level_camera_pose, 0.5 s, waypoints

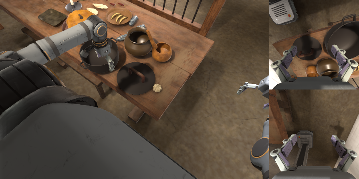R 531 604 267, 0 100 0, 79 0 -61, 106. L -154 611 485, -2 100 0, -62 -1 78, 106. Camera 839, 0 88 47, 100 0 0
R633651317500600500579500439106 L462653371498600500438499578106

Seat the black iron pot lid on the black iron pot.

L485660377494600506498494600106
